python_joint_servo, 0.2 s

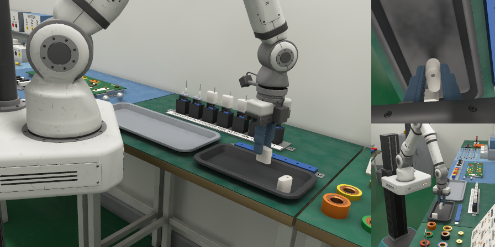R joints 2 33 120 0 27 -116, 509 -15 877, -1 0 -100, 91 41 0, 21. Torso joints 528. Base. Camera 97 -739 1212, 27 90 -33, 96 -26 7
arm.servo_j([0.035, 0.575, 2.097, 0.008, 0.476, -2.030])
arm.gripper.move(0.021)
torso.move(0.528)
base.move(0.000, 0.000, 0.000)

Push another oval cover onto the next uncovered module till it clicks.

arm.servo_j([-0.051, 0.493, 2.099, 0.012, 0.555, -1.685])
arm.gripper.move(0.015)
